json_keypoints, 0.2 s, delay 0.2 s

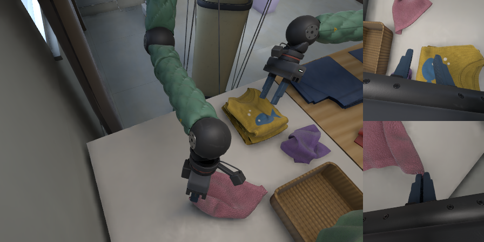R 890 -84 134, 35 -6 -94, 92 -15 35, 2. L 572 131 200, 57 -25 -78, -78 -46 -42, 40. Base. Camera 1041 -117 716, -56 -4 -83, -10 99 2
{"right": {"points": [848.4, -76.4, 246.7, 879.6, -81.9, 130.4, 900.3, -85.3, 138.3]}, "left": {"points": [503.4, 161.5, 293.7, 547.9, 117.5, 186.9, 595.2, 145.4, 212.3]}, "base": [0.0, 0.0, 0.000]}

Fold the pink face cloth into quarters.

{"right": {"points": [882.5, -110.4, 213.4, 904.9, -114.5, 95.1, 923.9, -117.7, 100.5]}, "left": {"points": [503.4, 161.8, 293.7, 547.9, 117.8, 186.9, 595.2, 145.6, 212.3]}}
